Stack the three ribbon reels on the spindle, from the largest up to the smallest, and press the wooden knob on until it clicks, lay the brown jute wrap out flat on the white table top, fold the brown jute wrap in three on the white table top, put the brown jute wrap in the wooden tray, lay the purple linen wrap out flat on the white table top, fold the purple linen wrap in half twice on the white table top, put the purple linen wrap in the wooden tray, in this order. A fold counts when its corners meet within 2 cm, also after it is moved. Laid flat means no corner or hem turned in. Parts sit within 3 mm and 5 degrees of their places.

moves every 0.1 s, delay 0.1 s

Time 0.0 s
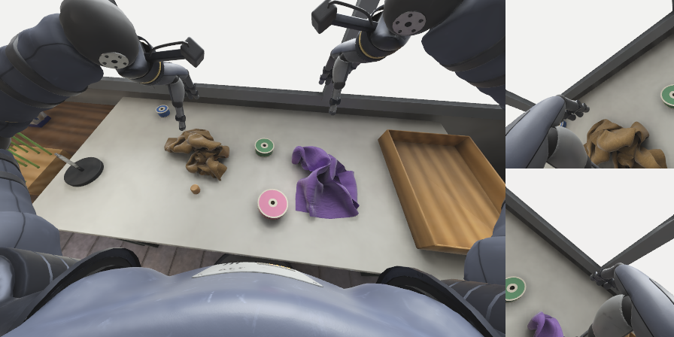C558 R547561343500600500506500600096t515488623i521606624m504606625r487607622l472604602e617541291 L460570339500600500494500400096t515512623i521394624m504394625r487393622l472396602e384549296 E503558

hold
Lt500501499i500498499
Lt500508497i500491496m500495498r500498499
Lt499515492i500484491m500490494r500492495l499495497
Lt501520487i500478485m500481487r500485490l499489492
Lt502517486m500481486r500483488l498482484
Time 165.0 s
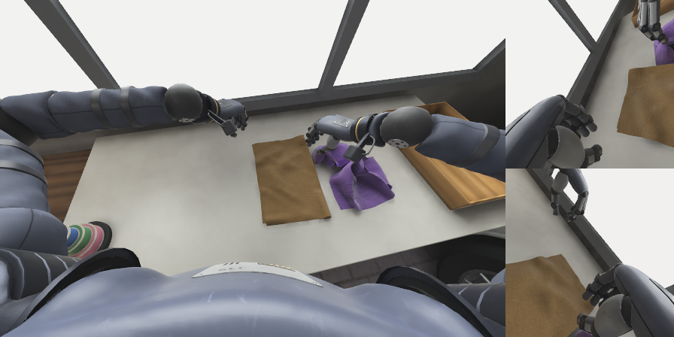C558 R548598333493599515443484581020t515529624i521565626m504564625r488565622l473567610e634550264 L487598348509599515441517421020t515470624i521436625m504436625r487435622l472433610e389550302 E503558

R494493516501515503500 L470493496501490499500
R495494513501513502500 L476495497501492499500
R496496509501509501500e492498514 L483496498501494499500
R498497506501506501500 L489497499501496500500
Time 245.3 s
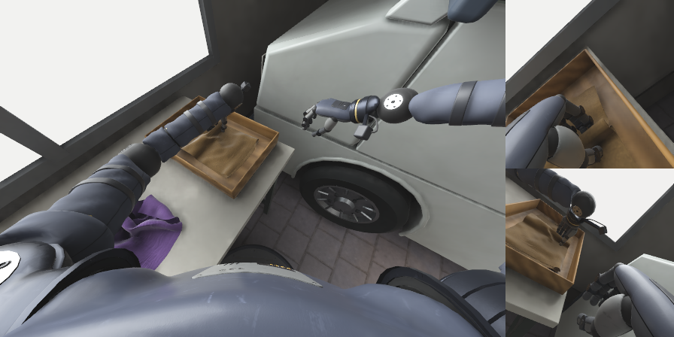C558 R548598350479596518427472563020t515529625i521564626m504564626r488565622l472567609e622519276 L466626381501600500583500444019t515471625i521438625m504437625r487440622l472433610e428588311 E503558

Lt500493499i500505500m500505500r500506499l500506500
L501502499t500492499i500506500m500506500r500507499l500506500
L501502498t500492499i500506499m500506499r500506499l500506500
L502503498t500493499i500507499m500506499r501506500l500506500
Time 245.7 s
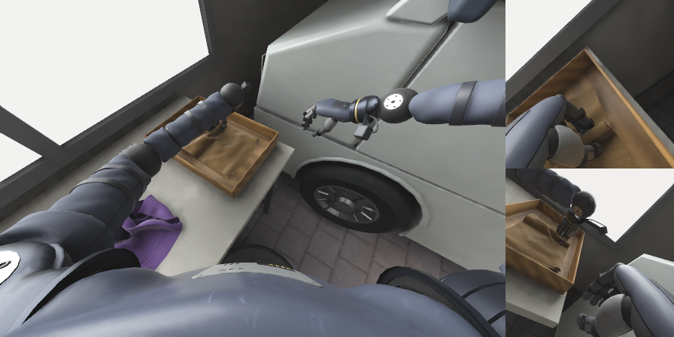C558 R548598350479596518427472563020t515529625i521564626m504564626r488565622l472567609e622519276 L466626381501600500583499444010t515467625i521442626m504442626r487447622l472440610e429588311 E503558

Lt500498499i500507499m500507499r501505500l500506500
L501503499t500498499i500502499l500506499
L501503499m500507499l500505499
Lt500494499i500501499m500505499
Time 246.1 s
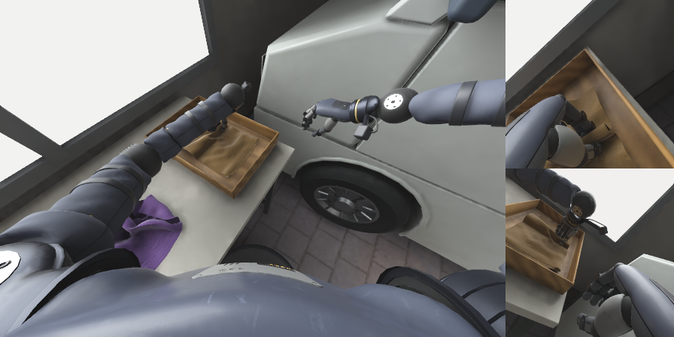C558 R548598350479596518427472563020t515529625i521564626m504564626r488565622l472567609e622519276 L467626381501600500583500444007t515468626i521447626m504447626r488452622l472448610e429588311 E503558

L500501499t501487496i500507498m500503498
L499492499501500502500t501480494i499511497m501504497
L497481500503500504500t502475491i499513495m501506496
L496474500504500506500
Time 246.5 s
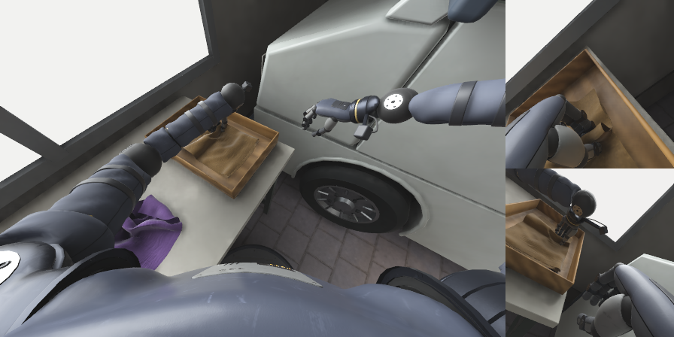C558 R548598349479596518427472563020t515529625i521564626m504564626r488565622l472567609e622519276 L467625380499600500583501444003t515466625i521448625m504448626r488452622l472451609e429588311 E503558

L496473499504500506500
L496475500504500505500e496486506
L496479500503500505500e494480508
L497487500e495484506
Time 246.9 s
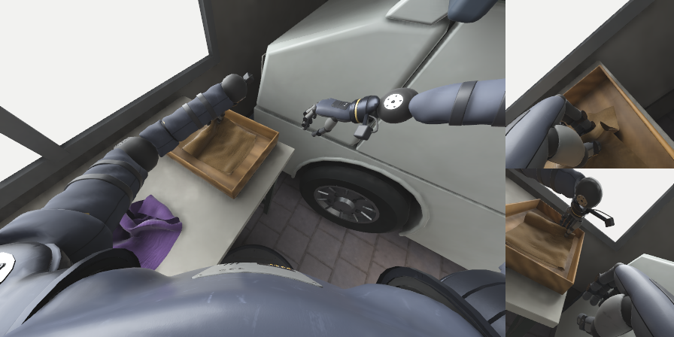C558 R548598349479596518427472563020t515529625i521564626m504564626r488565622l472567609e622519276 L464614380491599506582511444001t516464625i522448625m504448626r487451623l472451609e427583313 E503558

hold
hold
hold
hold
hold
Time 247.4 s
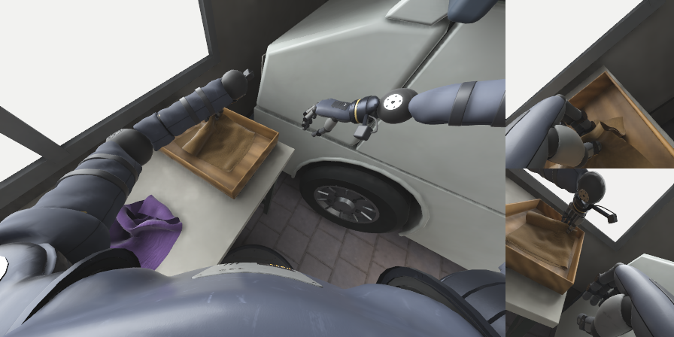C558 R548598349479596518427472563020t515529625i521564626m504564626r488565622l472567609e622519276 L464611380489599508582514444001t516464625i522448626m504448626r487451623l472451609e426579315 E503558

L503507498
L506514497
L506516497
L506516497
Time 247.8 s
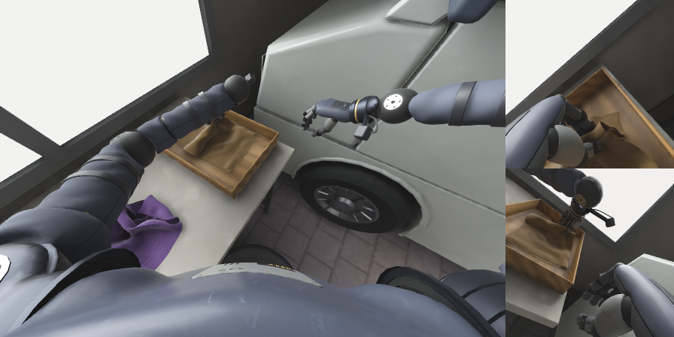C558 R548598349479596518427472563020t515529625i521564626m504564626r488565622l472567609e622519276 L465615380489599508582514444001t516464625i522447626m504448626r487452623l472451609e427581314 E503558

L506516496
L506514497
L503509498
hold
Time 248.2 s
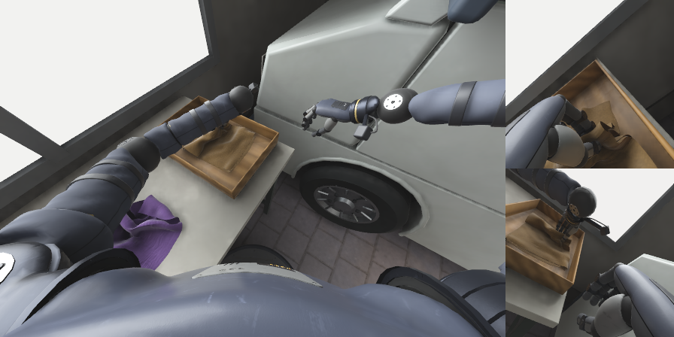C558 R548598349479596518427472563020t515529625i521564626m504564626r488565622l472567609e622519276 L468621378489599508582514444001t516464625i522447626m504448626r487452623l472451609e429585313 E503558

hold
L500500500
Lm500506497r500501499
Lt501486495i499505498m500500499r499495500l499495501
Lt500502499i499491500m500489500r499482502l499486502
Lt499512500i499482500m500481500r500482500l500479501
